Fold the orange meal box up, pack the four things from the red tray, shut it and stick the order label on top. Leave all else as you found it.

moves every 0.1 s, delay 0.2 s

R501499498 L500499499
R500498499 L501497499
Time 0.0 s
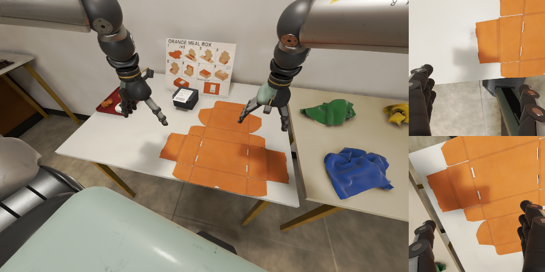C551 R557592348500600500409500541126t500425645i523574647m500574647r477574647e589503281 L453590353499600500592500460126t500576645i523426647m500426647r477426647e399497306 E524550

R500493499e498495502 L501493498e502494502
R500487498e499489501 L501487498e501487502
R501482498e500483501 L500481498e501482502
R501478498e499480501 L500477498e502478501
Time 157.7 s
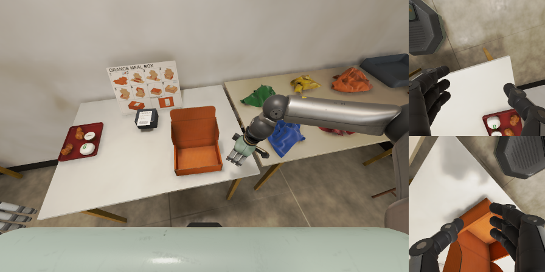C555 R542650337482598510451500413040t500470645i523528647m500528647r477528647e619560301 L350635272500600500402500518084t500552645i523450646m500450647r477450647e363530212 E500554

B503562423
B503562423
B503560427
B502556433
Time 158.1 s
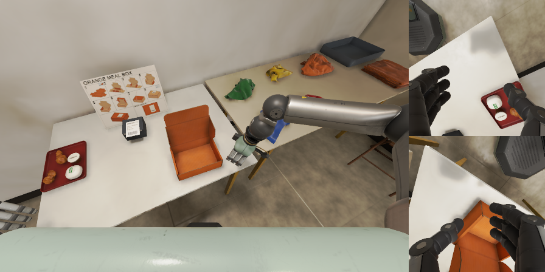C555 R542650337483598510450500413040t500470645i523528647m500528647r477528647e619560300 L350635272500600500402500518084t500552645i523450646m500450647r477450647e362530213 E500554

B502550438
B501544445
B501537454
B500528465
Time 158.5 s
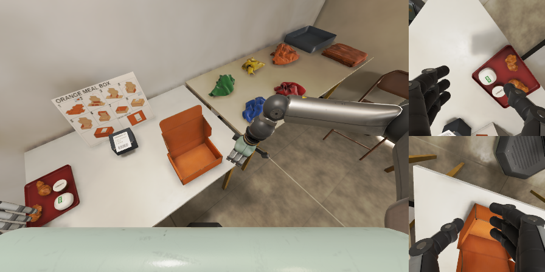C555 R543650337483598510451500413040t500470645i523528647m500528647r477528647e621560301 L351635272500600500402500518084t500552645i523450646m500450647r477450647e365530211 E500554

B500517478
B500508489
hold
hold
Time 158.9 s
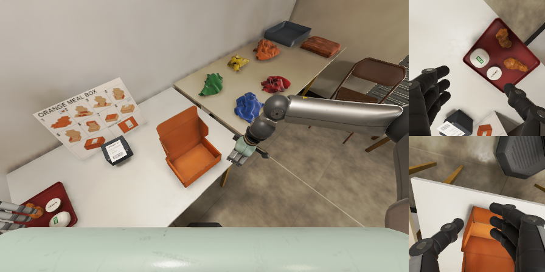C555 R543650336483598510451500413040t500470645i523528647m500528647r477528647e622560303 L351635272500600500402500518084t500552645i523450646m500450647r477450647e368530208 E500554

hold
hold
hold
hold
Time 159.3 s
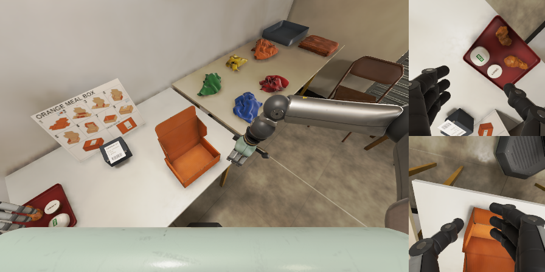C555 R542651336482598510450500413040t500470645i523528647m500528647r477528647e620560303 L350635272500600500402500518084t500552645i523450646m500450647r477450647e366530208 E500554

hold
hold
E501500
L501499499 E514499
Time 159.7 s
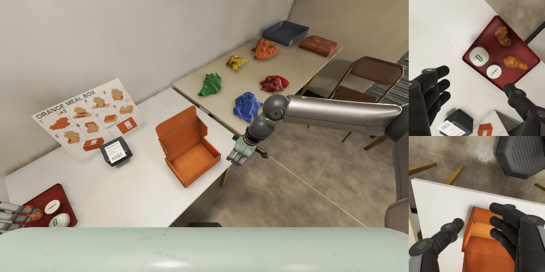C555 R542650336483598510450500413040t500470645i523528647m500528647r477528647e621560303 L350635272500600500402500518084t500552645i523450646m500450647r477450647e367530208 E500554

E541498
E573496
E597495
E602494
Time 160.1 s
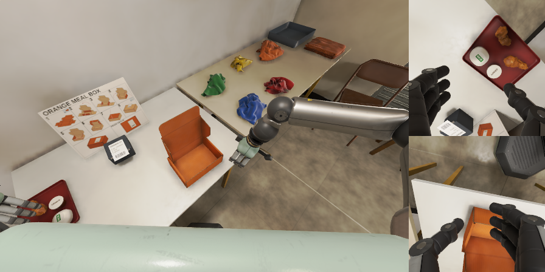C554 R548651334483598511446500416040t500470645i523528647m500528647r477528647e624560297 L352635280500600500403500523084t500552645i523450646m500450647r477450647e365530215 E503554

E585495
E553497
hold
hold
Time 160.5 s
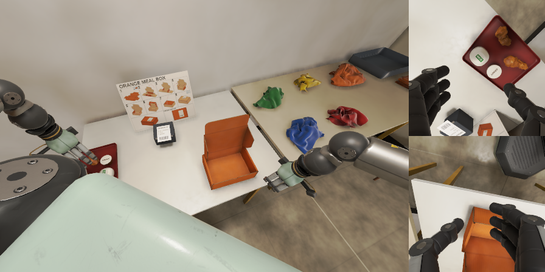C553 R586651306490598517415500447040t500470645i523528647m500528647r477528647e639561239 L386636340500600500422500563084t500552645i523450646m500450647r477450647e370531276 E528553

hold
hold
hold
hold
